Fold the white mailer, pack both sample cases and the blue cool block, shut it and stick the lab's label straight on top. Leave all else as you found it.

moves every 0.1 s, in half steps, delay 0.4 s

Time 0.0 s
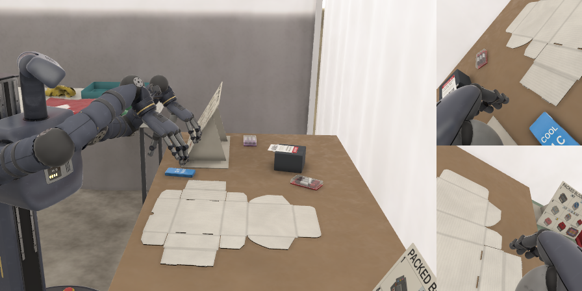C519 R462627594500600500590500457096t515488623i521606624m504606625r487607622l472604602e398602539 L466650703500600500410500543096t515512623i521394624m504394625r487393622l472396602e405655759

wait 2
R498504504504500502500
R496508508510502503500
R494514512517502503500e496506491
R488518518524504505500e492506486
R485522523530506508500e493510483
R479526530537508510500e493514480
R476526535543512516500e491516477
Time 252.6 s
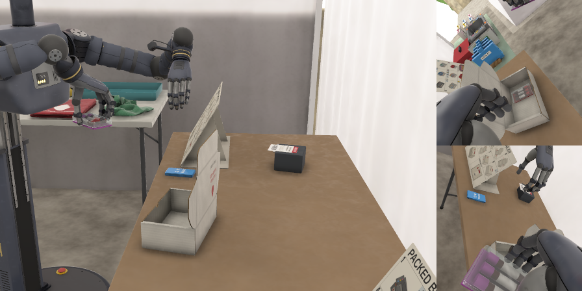C519 R412595579500600500569500573053t515511624i521579625m504579625r487579621l473576609e325563534 L464603651500600500506500600071t515496625i521410625m504411626r488410622l472408608e443591741

L497596571498506501500
L498596573498508501500
L499594574500506500500
L497594574499506498500
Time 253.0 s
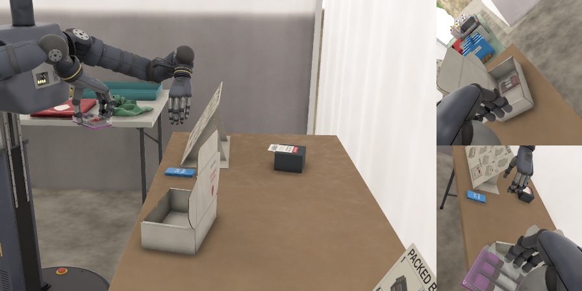C519 R412594579500600500569500573053t515511624i521579625m504579625r487579621l473576609e325563534 L463621665500600499510501599069t515495625i521411625m504411626r488410622l473409609e434598755

L497594574499506498500
L497592571500506500500
L499576557500506500500
L499554540
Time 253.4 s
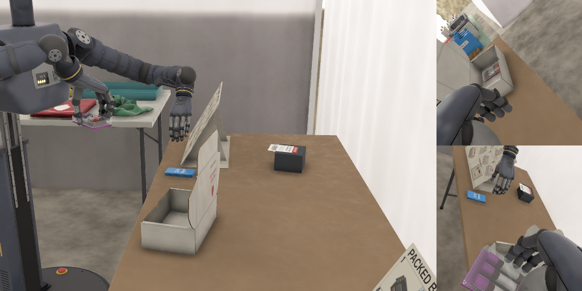C519 R412595579500600500569500573053t515511624i521579625m504579625r487579621l473576609e325563534 L463641681499600498515502599069t515495625i521411625m504411626r488410622l473412610e424601768

L499528523500502500500
Le501494504
hold
hold
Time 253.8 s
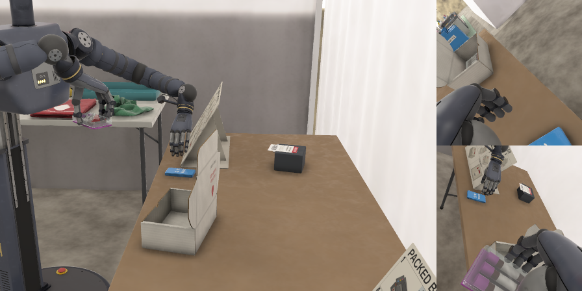C519 R412595579500600500569500573053t515511624i521579625m504579625r487579621l473576609e325563534 L462658694499600497519503598069t515495625i521411625m504411626r488410622l473412610e416602775

L499514498
L499532498
L497548500500502500500
L500554500
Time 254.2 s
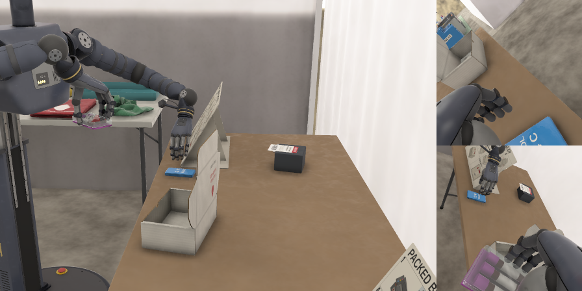C519 R412595579500600500569500573053t515511624i521579625m504579625r487579621l473576609e325563534 L462664698500600497520503598069t515495625i521411625m504411626r488410622l473412610e415602777

L498554501
L498546501
L500536500
L500524500
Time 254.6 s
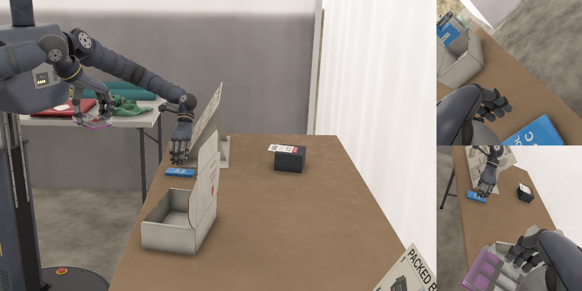C519 R412595579500600500569500573053t515511624i521579625m504579625r487579621l473576609e325563534 L462669698499600497521503598069t515495625i521411625m504411626r488410622l473412610e415605775

L500512500
L500504500
hold
hold
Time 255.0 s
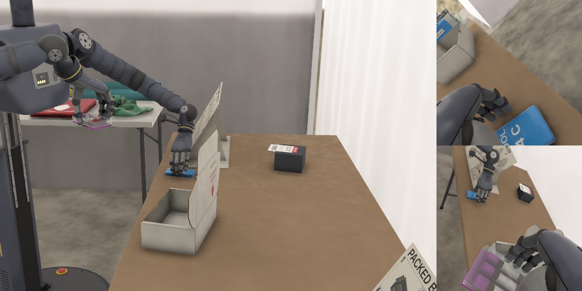C519 R412595579500600500569500573053t515511624i521579625m504579625r487579621l473576609e325563534 L461679698499600497521503598069t515495625i521411625m504411626r488410622l473412610e414609772

Lt500497500i500505500m500505500r500505500l500502500
Ll500502500
Lt500497500i501505500m500505500r500505500l499501499
Lt500497500i501505500m500505500r500505500l499497498
Lt500497500i500505500m500505500r500505500l499496498
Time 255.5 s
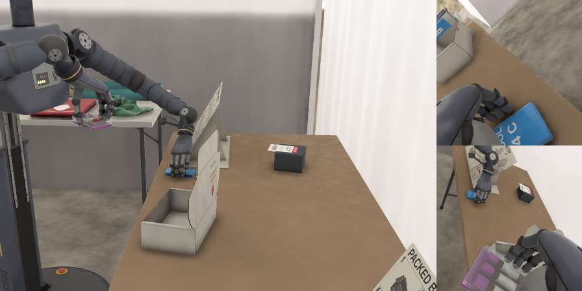C519 R412595579500600500569500573053t515511624i521579625m504579625r487579621l473576609e325563534 L462681698500600497521503598069t515495625i521411625m504411626r488411622l473413610e414610771

Lt500497500i500505500m500505500r500505500l499494498
Lt500496500i500505500m500505500r500505500l499492498
Lt500501500i500501500m500506500r500505500
Lt500499500m500501500r500505500
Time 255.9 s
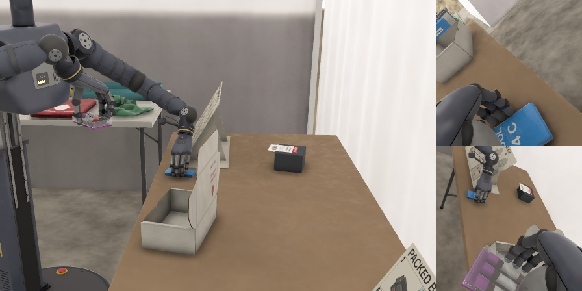C519 R412595579500600500569500573053t515511624i521579625m504579625r487579621l473576609e325563534 L462681698500600497521503598058t515491625i521418625m504418626r488418622l473418611e414610772

Lt500492499i500503499m500501499
Lt501483498i500507499m500501499r500501500
Lt501481498i500509499m500504499r500503499
L499486498t500483498m500505499r500504499l500501500
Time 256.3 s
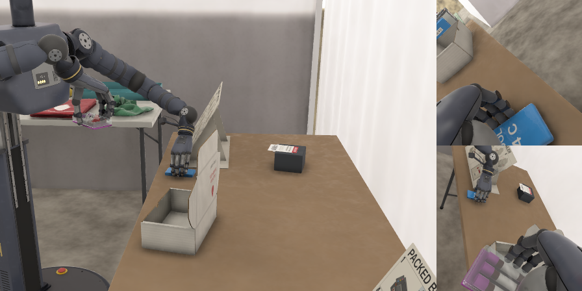C519 R412595579500600500569500573053t515511624i521579625m504579625r487579621l473576609e325563534 L462681698500600497521503598054t515491625i521422625m504422626r488422622l473412609e414610772

L496462495t500482498i499511499m500507499
L494430482
L490402463l500501500
L490400455l500502501
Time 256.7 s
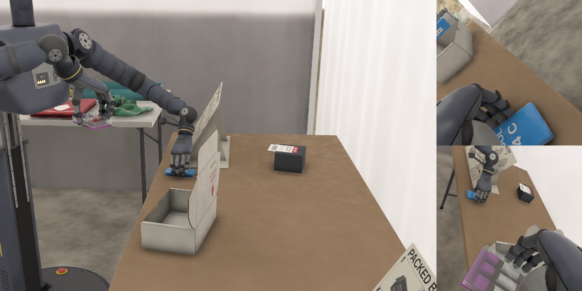C519 R412595579500600500569500573053t515511624i521579625m504579625r487579621l473576609e325563534 L462681698499600497521503598052t516489624i521422625m504422625r487423622l472410609e414610772

L489420461
L492450476
L497478490t499482498l500499500
hold
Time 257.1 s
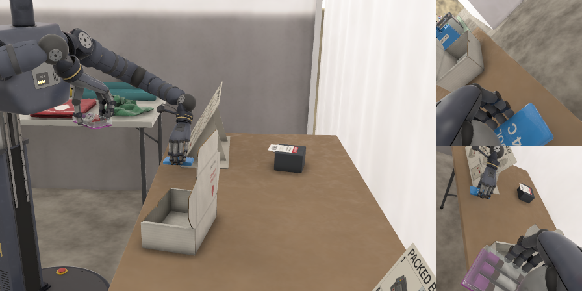C519 R412594579500600500569500573053t515511624i521579625m504579625r487579621l473576609e325563534 L460665692500600497521503598051t516489624i521423625m503423625r487424622l472411609e416606774

hold
hold
hold
L498472497500498500500
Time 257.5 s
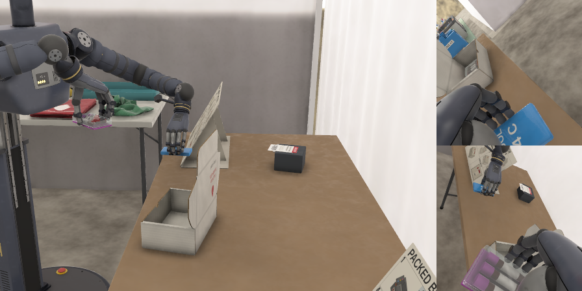C519 R412595579500600500569500573053t515511624i521579625m504579625r487579621l473576609e325563534 L459656688500600498521502598051t516489624i521423625m503423625r487424622l472412610e418603773

L496442491500496500500e509476506
L495414486502492499500e516464506
L493398483503490500500
L493390480503490500500
L492390479500490500500
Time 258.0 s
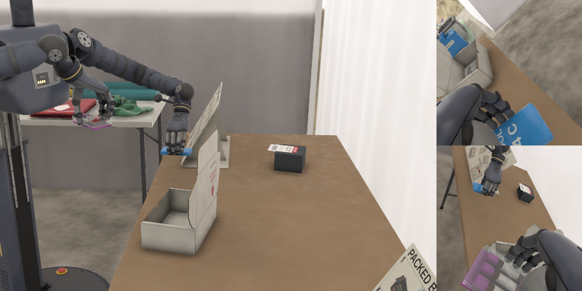C519 R412595579500600500569500573053t515511624i521579625m504579625r487579621l473576609e325563534 L459654688499600497521503598051t515489624i521423625m503423625r487424622l472412610e418603773

L493390480500490500500
L494394482503490500500
L494414485503492500500
L496438488
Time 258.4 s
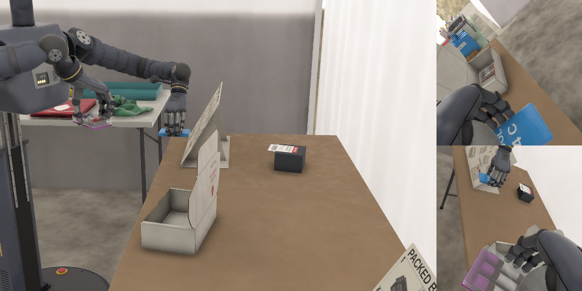C519 R412595579500600500569500573053t515511624i521579625m504579625r487579621l473576609e325563534 L458634684500600499514501599051t515489624i521423625m503423625r487424622l472412610e422596774

L498466494500498500500
Lt498481498l500498499
hold
hold
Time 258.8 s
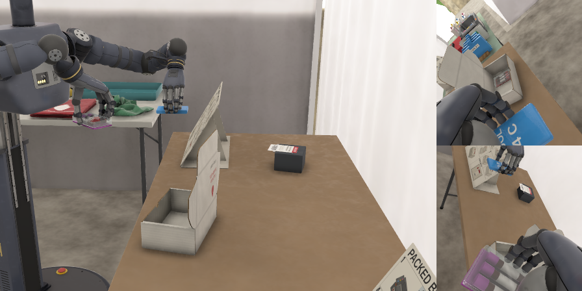C519 R412595579500600500569500573053t515511624i521579625m504579625r487579621l473576609e325563534 L457614681500600500508500600051t515489624i521423625m503423625r487424622l472412610e428591770

hold
hold
R500502500 L498502501
R500512500e500512500 L498512501e500510503
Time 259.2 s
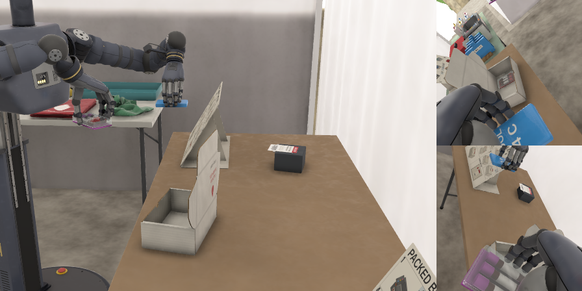C519 R412595579500600500569500573053t515511624i521579625m504579625r487579621l473576609e325563534 L456608680500600500506500600051t514489624i521423625m503423625r487424622l473413610e429590769

R498524501t499519498i501490499m500495500r501498500e500526500 L500524500e500524500
R500536500e500536500 L500536500e500536500
R500546500e500542500 L500544500e498542501
R500552500e498546501 L500552500e497546502
R500542500e500542500 L500544500e498540501
